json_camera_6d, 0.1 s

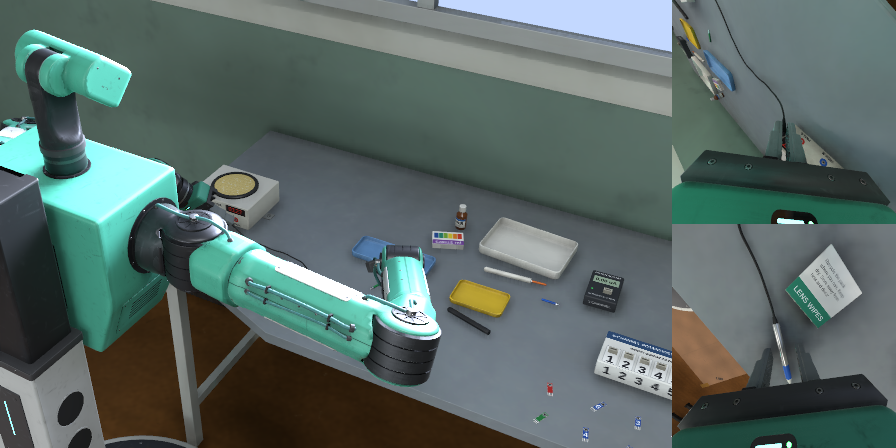R 120 245 1726, -2 82 58, 74 -38 56, 34. L -257 -9 1996, 72 45 53, -68 31 66, 6. Base. Camera 1221, 1 -81 -58
{"right": {"position": [0.120, 0.245, 1.726], "rotation": [-0.676, -0.437, 0.593, 0.736, -0.378, 0.561], "gripper": 0.034}, "left": {"position": [-0.257, -0.009, 1.996], "rotation": [-0.130, 0.837, -0.531, -0.680, 0.315, 0.662], "gripper": 0.006}, "base": [0.000, 0.000, 0.000]}

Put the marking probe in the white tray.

{"right": {"position": [0.120, 0.252, 1.730], "rotation": [-0.677, -0.438, 0.592, 0.736, -0.380, 0.560], "gripper": 0.034}, "left": {"position": [-0.258, -0.009, 1.996], "rotation": [-0.130, 0.838, -0.530, -0.680, 0.313, 0.663], "gripper": 0.000}, "base": [0.000, 0.000, 0.000]}
